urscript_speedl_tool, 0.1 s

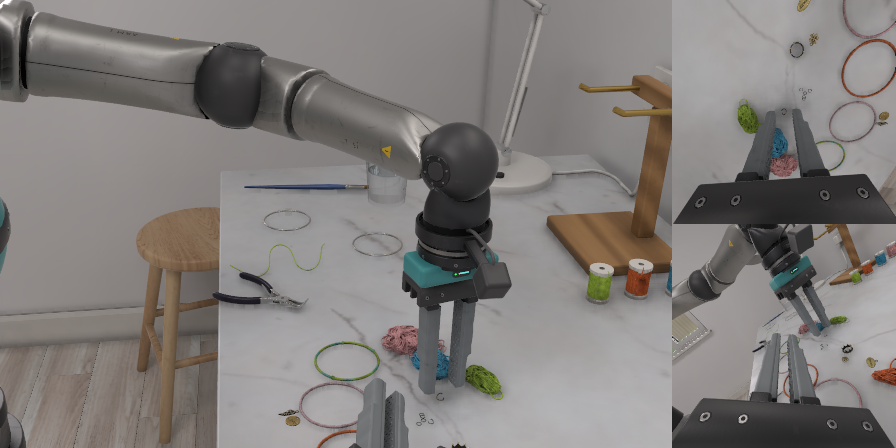R 40 419 537, 8 0 100, 77 64 -6, 9. L 105 482 658, -1 100 -1, -93 -1 -37, 22. Camera 510, 0 43 90, 100 0 0

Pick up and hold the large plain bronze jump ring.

speedl(in_tool([0.000, 0.000, 0.000, 0.00, 0.00, 0.00]), a=5) # right
rq_move(224) # right
speedl(in_tool([-0.007, 0.003, -0.012, 0.36, 0.53, -0.25]), a=5) # left
rq_move(200) # left
